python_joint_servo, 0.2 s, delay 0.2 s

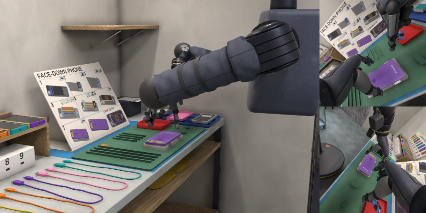R joints 18 63 -10 105 100 -87 -59, 428 -332 974, 0 0 -100, 14 99 0, 59, tips 16 -3 125, 15 100 125, 6 43 73, -9 40 65, -22 40 58. L joints 67 -9 -89 92 30 -95 88, 436 -183 927, 0 0 -100, -99 14 0, 86, tips 15 3 125, 24 -98 126, 6 -98 126, -10 -40 66, -21 -39 60. Torso joints 730. Base. Camera 54 1215 1291, 27 -94 -20, -96 -27 0
right.servo_j([0.322, 1.102, -0.175, 1.839, 1.743, -1.521, -1.033])
right.gripper.move(0.059)
right.move_thumb(0.016, -0.003, 0.125)
right.move_index(0.015, 0.100, 0.125)
right.move_middle(0.006, 0.043, 0.073)
right.move_ring(-0.009, 0.040, 0.065)
right.move_little(-0.022, 0.040, 0.058)
left.servo_j([1.161, -0.154, -1.553, 1.601, 0.517, -1.658, 1.537])
left.gripper.move(0.086)
left.move_thumb(0.015, 0.003, 0.125)
left.move_index(0.024, -0.098, 0.126)
left.move_middle(0.006, -0.098, 0.126)
left.move_ring(-0.010, -0.040, 0.066)
left.move_little(-0.021, -0.039, 0.060)
torso.move(0.730)
base.move(0.000, 0.000, 0.000)

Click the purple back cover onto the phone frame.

right.servo_j([0.327, 1.116, -0.161, 1.844, 1.763, -1.535, -1.025])
right.gripper.move(0.070)
right.move_thumb(0.016, -0.011, 0.124)
right.move_index(0.015, 0.106, 0.124)
right.move_middle(0.006, 0.043, 0.074)
right.move_ring(-0.010, 0.040, 0.066)
right.move_little(-0.021, 0.039, 0.060)
left.servo_j([1.266, 0.016, -1.533, 1.822, 0.630, -1.703, 1.569])
left.gripper.move(0.096)
left.move_thumb(0.015, 0.012, 0.123)
left.move_index(0.023, -0.105, 0.125)
left.move_middle(0.006, -0.106, 0.125)
left.move_little(-0.021, -0.039, 0.059)
